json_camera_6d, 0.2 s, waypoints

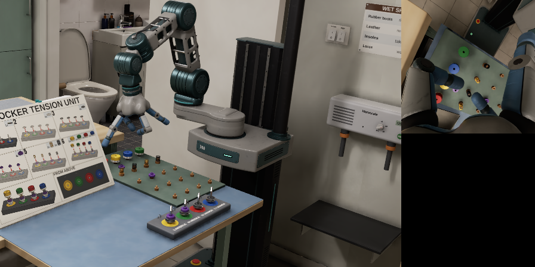R -217 10 1924, 7 90 42, 62 30 -73, 27, tips 0 -23 127, 123 0 139, 0 22 127, -123 0 138. Base. Camera 722, 9 -95 -31
{"arm": {"position": [-0.217, 0.010, 1.924], "rotation": [0.786, -0.308, 0.537, 0.615, 0.296, -0.731], "gripper": 0.027, "thumb": [0.000, -0.023, 0.127], "index": [0.123, 0.000, 0.139], "middle": [0.000, 0.022, 0.127], "ring": [-0.123, 0.000, 0.138]}, "base": [0.000, 0.000, 0.000]}

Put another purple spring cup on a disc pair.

{"arm": {"position": [-0.225, 0.013, 1.910], "rotation": [0.873, -0.230, 0.431, 0.485, 0.309, -0.818], "gripper": 0.027, "thumb": [0.000, -0.023, 0.127], "index": [0.124, 0.000, 0.138], "middle": [0.000, 0.023, 0.127], "ring": [-0.124, 0.000, 0.138]}, "base": [0.000, 0.000, 0.000]}
